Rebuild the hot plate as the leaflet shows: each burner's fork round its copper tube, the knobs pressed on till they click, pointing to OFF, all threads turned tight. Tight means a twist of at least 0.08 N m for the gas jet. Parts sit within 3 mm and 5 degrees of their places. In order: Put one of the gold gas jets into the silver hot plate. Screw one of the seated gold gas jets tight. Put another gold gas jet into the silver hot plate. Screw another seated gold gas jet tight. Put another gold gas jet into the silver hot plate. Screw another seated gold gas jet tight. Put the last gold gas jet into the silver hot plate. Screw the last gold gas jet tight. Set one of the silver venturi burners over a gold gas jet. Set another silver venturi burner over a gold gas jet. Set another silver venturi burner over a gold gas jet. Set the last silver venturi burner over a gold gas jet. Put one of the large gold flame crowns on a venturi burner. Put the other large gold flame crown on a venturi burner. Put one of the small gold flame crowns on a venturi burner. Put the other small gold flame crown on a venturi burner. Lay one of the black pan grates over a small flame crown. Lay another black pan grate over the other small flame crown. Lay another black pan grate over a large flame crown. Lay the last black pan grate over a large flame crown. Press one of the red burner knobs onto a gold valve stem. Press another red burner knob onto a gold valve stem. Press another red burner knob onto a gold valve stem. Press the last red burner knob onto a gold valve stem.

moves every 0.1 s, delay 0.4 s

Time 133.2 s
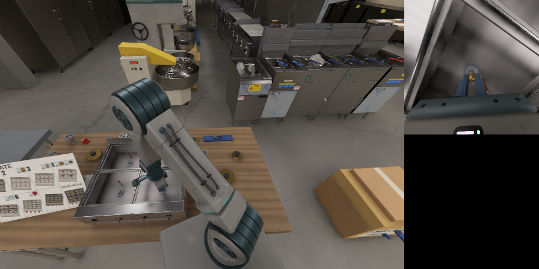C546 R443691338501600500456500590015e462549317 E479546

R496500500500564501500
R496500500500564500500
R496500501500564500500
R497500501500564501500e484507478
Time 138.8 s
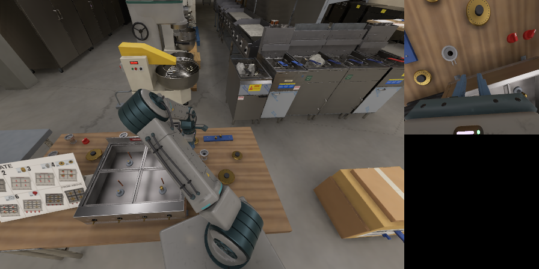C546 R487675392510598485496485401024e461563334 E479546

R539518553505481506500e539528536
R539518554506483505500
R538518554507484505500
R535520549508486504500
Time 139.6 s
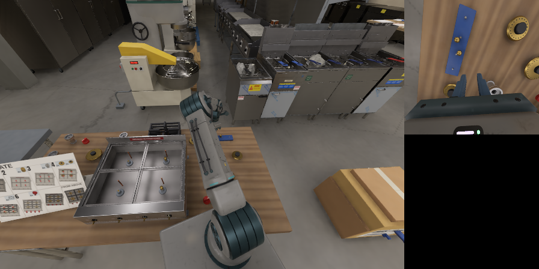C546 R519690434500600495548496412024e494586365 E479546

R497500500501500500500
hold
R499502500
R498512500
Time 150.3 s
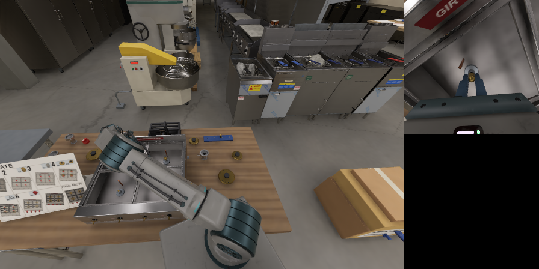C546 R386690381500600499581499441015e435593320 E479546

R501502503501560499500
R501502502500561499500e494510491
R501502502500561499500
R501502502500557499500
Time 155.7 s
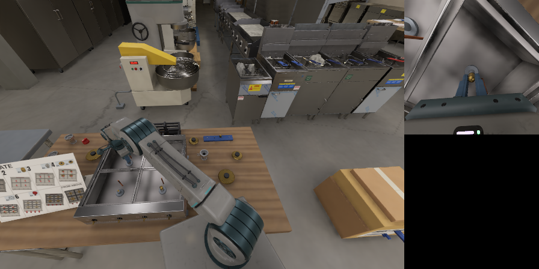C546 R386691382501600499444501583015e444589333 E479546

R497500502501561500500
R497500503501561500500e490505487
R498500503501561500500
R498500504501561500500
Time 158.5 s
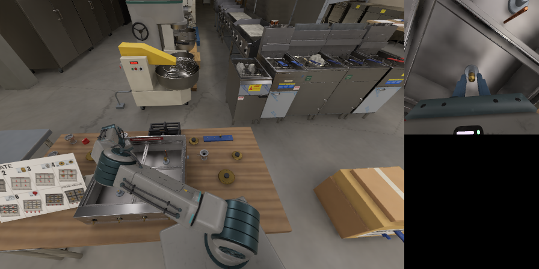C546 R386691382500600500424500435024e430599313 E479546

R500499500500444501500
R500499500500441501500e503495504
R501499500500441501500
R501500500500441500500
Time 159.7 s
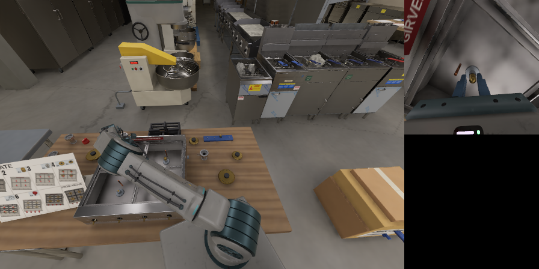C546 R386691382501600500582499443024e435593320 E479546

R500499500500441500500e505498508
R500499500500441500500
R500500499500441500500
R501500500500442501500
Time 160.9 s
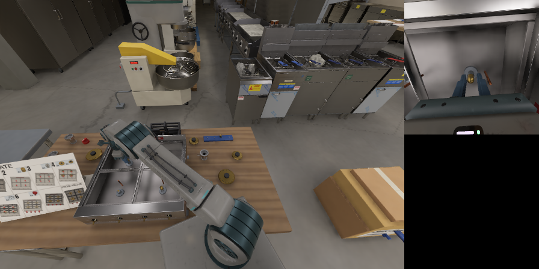C546 R386691382501600500472500596024e444589333 E479546

hold
hold
R500500500500500500476
hold
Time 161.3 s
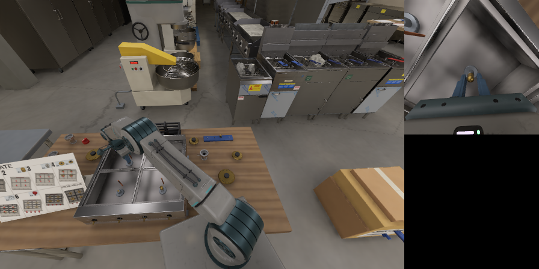C546 R386691382501600500421501561024e447589336 E479546

hold
R498500501
hold
hold
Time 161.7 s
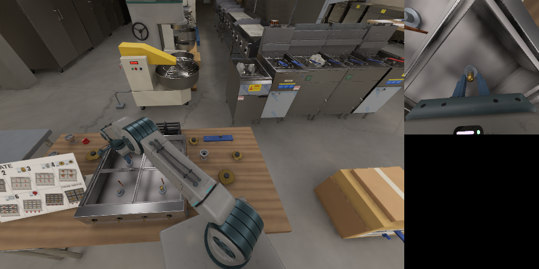C546 R386691382501600500421501561015e446589336 E479546

R498500501501523500500e494500493
R498500501501546500500
R498500501501558500500
R497500501500559500500
R497500501500560500500
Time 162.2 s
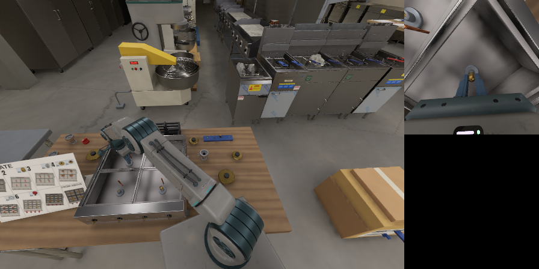C546 R386691382501600500426501568014e446589335 E479546

R497500502501560500500
R497500502501560500500e489504487
R497500502501560500500
R497500503501560500500
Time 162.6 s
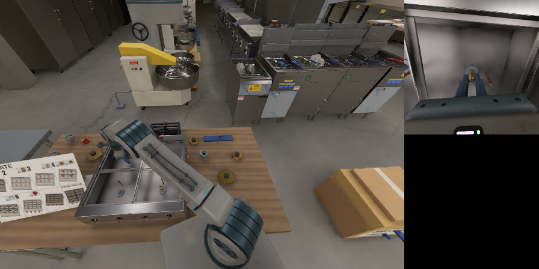C546 R386691381501600499498501600014e442589331 E479546

R497500504501560500500
R498501504501559500500
R498501504502559500500
R498501504502560500500
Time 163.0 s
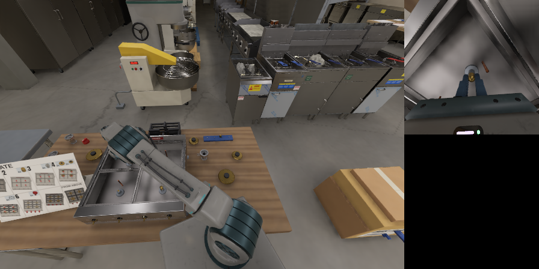C546 R386691381501600499572500570014e439590326 E479546

R498501504501560500500
R499501504501560500500
R499501504501560499500e493508488
R500501504501560499500e492509488
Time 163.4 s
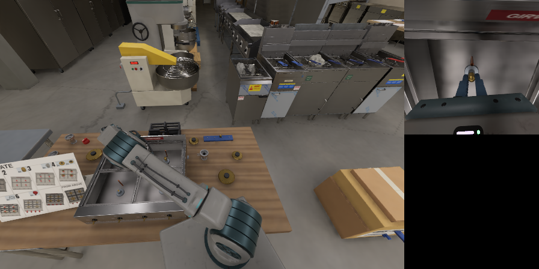C546 R386691381501600499600499496014e436592323 E479546

R500501503501560499500
R500501503501560499500
R501501503501560499500
R501501503500559499500
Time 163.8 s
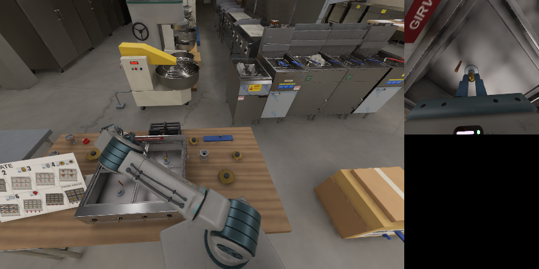C546 R386691381500600499565499424014e434594319 E479546

R501501502500559499500
R501501502500560499500
R501501502500556499500e495510492
R501501501500537499500
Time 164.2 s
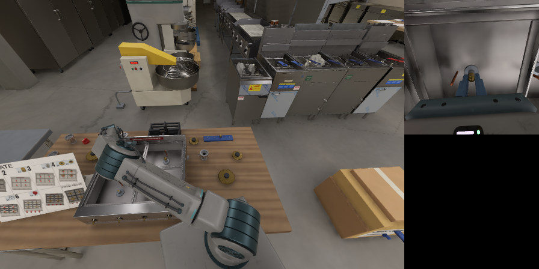C546 R385691382500600499489499401014e432597316 E479546

hold
hold
hold
R500500500500500500510
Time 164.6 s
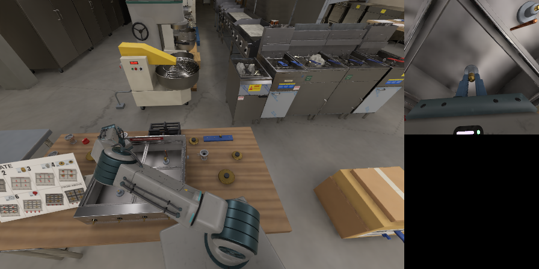C546 R386691382500600500427500431014e430599313 E479546

hold
hold
R500500500
R500500500500487500500
R500500500501464500500
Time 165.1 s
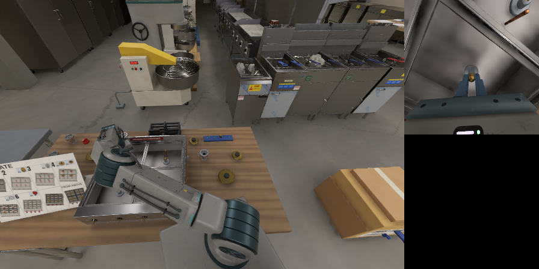C546 R385691382500600500426500433025e430600313 E479546

R500499500501445500500
R500499500500438500500
R500499501500437501500
R501500501500436501500
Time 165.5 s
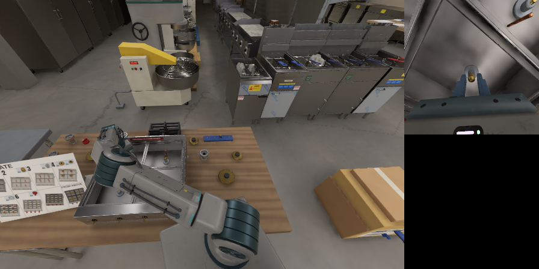C546 R385691382501600500441500419024e431599314 E479546

R501500500500436501500e505493507
R501499500500437500500
R501500500500437500500
R500499500500437500500
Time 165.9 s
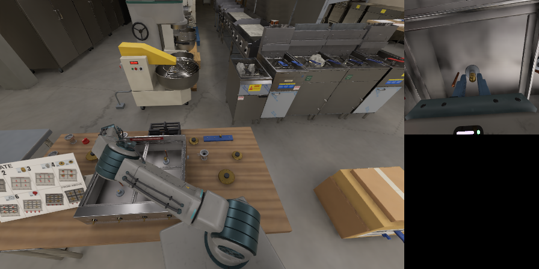C546 R385691382500600500524500403024e433595317 E479546

R500499500500436501500
R500500500500436501500
R501500501500437500500
R501500500500437500500e506497509
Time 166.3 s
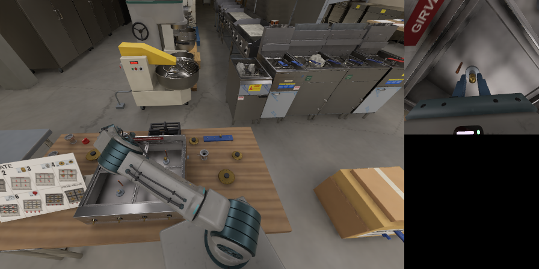C546 R386691382501600500590499456024e435593320 E479546

R500499500500437500500
R500500500500437500500
R500500500500437501500
R500500500500436501500
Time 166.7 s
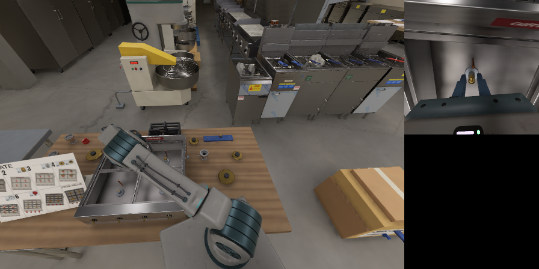C546 R386691382501600500591499542024e438591325 E479546

R500499500500436500500
R500499500500437500500
R501500500500437500500
R501499500500437501500e506499510
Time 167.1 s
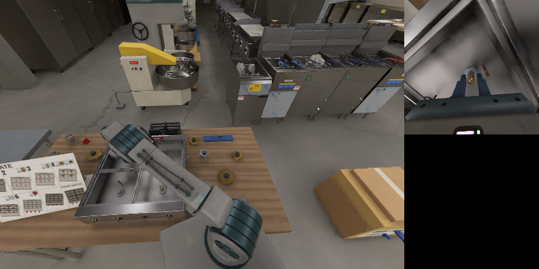C546 R386691382500600500525500597024e442589329 E479546

R500499500500450501500
R500500500500473500500
R500500500500492500475
R500500500
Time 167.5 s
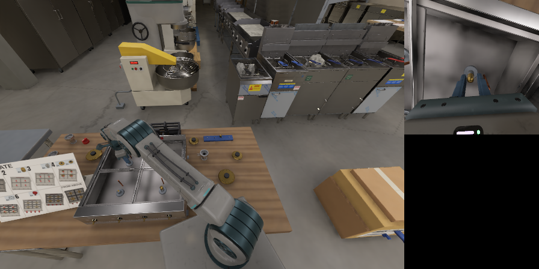C546 R386691382501600500441501581024e445589333 E479546

hold
hold
hold
hold
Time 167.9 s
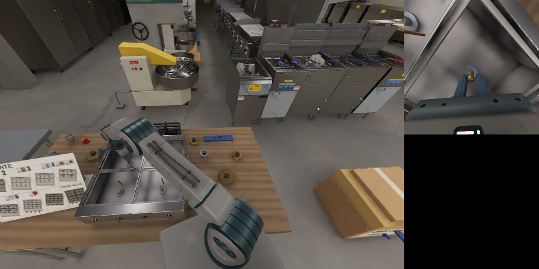C546 R386691382501600500424501565014e445589335 E479546

R498500501500524500500
R498500501500548500500
R498500501501562500500
R498500502501563500500
R497500501500563500500
R497500502500563500500
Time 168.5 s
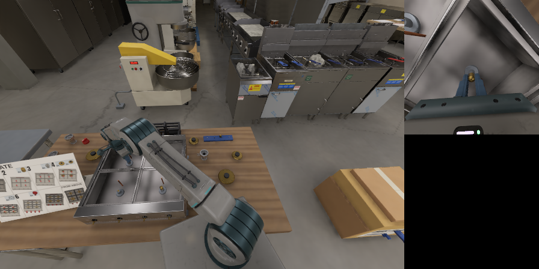C546 R386691382501600499438501578014e444589333 E479546

R498500503500564500500
R498500503501564500500
R498500503501564500500e489505485
R498500503501563500500
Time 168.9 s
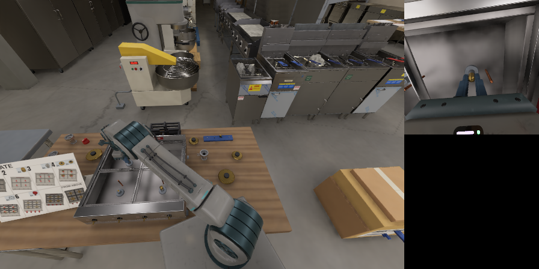C546 R386691381501600499518500598014e441589329 E479546

R498500503501563499500
R498500504501563499500
R499500504501564500500
R499500504501564500500
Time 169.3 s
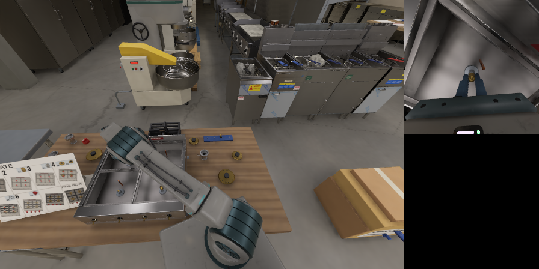C546 R386691381501600499587500549014e437591324 E479546

R499500503501563499500
R499500503501563499500
R499500502501564499500
R498500502501564500500
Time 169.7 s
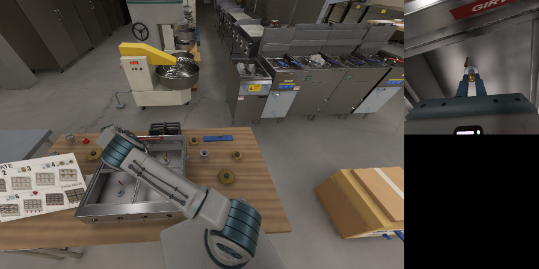C546 R386691381501600499594499466014e435593321 E479546

R498500502501564500500e493509489
R498500502501564500500
R499500502501564499500
R500500502500560499500
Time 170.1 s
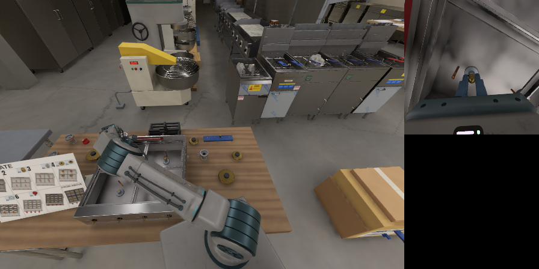C546 R386691381501600499536499407015e433596318 E479546

R501500502500540500500
R501500501
R501500501501504500500
hold
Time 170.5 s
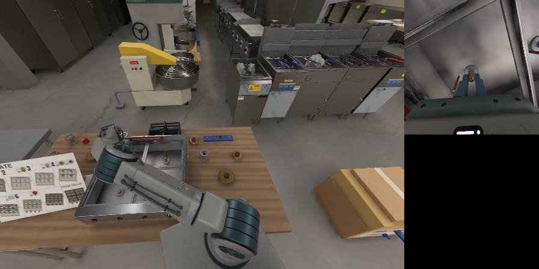C546 R385691382501600500452500412015e431599314 E479546

hold
R501500500500500500513
hold
hold
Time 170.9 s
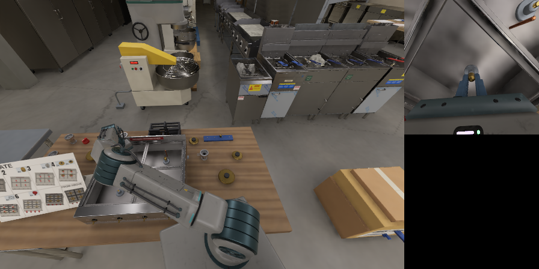C546 R385691382500600500432500426015e431599314 E479546

R500500500
R500496500
R500487500500498500500
R499478499500491500500
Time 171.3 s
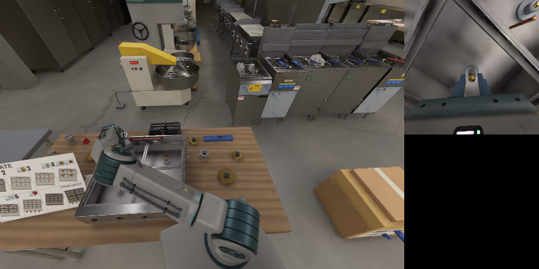C546 R386691382500600500432500426028e431599314 E479546

R499471499500479500500
R500469499500470500500
R501467500500466500500e505479498
R501474500500472500500
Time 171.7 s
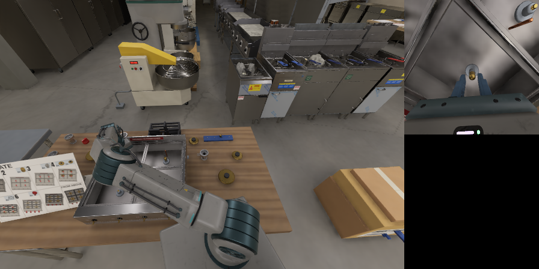C546 R386686382500600500436500423028e431596313 E479546

R500486500500485500500
hold
hold
hold
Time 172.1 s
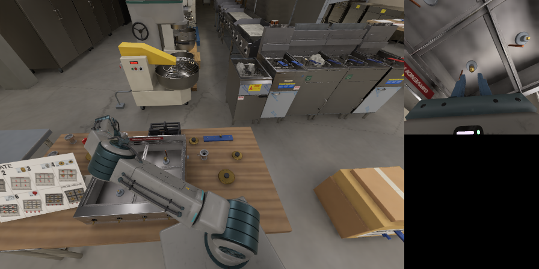C546 R385674382500600500472500404028e433588312 E479546

R500473500500500500500
R502446502500498499500
R510432507500496499500
R523444515499495498500
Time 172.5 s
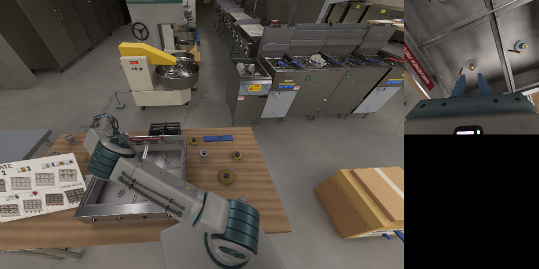C546 R386674382501600500476500403028e433588313 E479546

R537469527498494498500
R549492535498492498497e514491520
R555510539498491498500
R555517539498491499500
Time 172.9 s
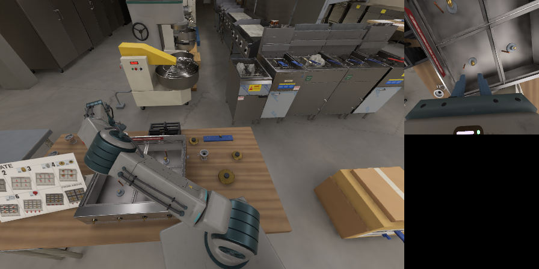C546 R389652384502600500480500402028e438577313 E479546

R555520539498491499500
R555520539498491500500
R554520539499491500500
R554520538499491500500
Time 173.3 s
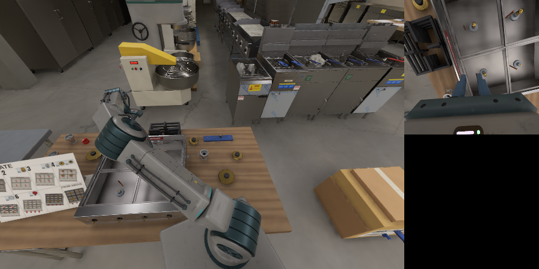C546 R410652399505600497492498400025e444574322 E479546

R555520537499491500500e521512531
R556519536499491501500e523513531
R558520533499491501500e525511529
R560520529500491501500e526509528
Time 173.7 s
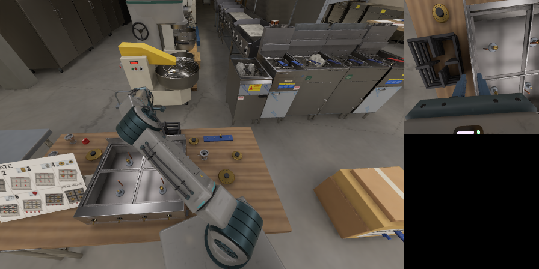C546 R432660414505600495505495400025e452577335 E479546

R562520524500491501500
R563519520500491502500
R564519517500491502500
R565520516501491502500
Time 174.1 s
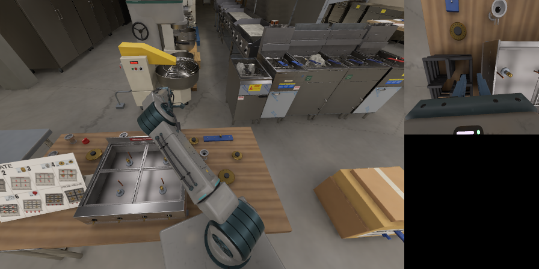C546 R455669427505600494518493402025e462582347 E479546

R565520515501490502500
R565519514501490502500
R565519514502491501500e535510519
R565519515502491501500e536514518
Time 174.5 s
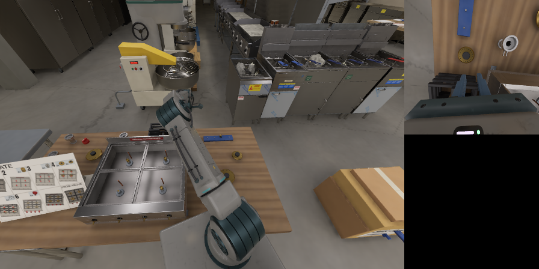C546 R481676434503600494530494405025e474583356 E479546

R564519515502491501500e539516517
R564520515503491502500e541518516
R555524513503492501500e537521513
R542525509502494501500
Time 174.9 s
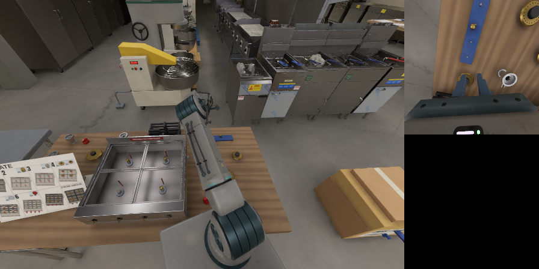C546 R507684439502600496543496410025e489587364 E479546

R522518505
R509507502501499500500
R499500501
hold
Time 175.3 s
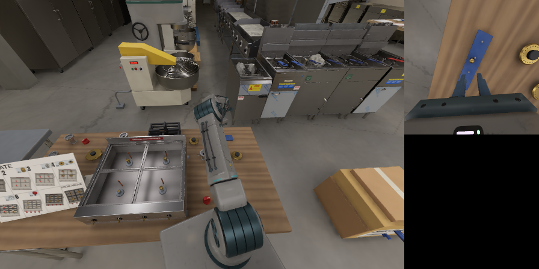C546 R527692444500600499552499415025e501593369 E479546

hold
R501500500
R500502500
R500512501
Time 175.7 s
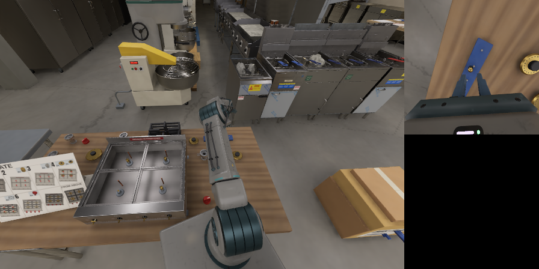C546 R531695445500600500553500416025e506597370 E479546

R499524502
R500530502
R500527501
R501519500
R500512500
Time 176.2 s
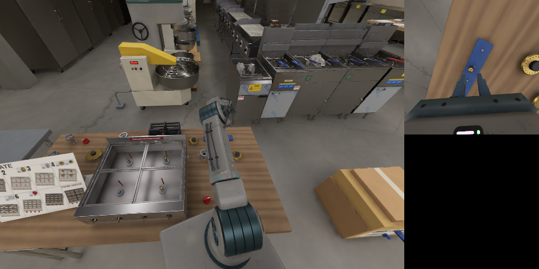C546 R531698445500600500553500416025e507601371 E479546

R500505500
hold
R500500500
hold
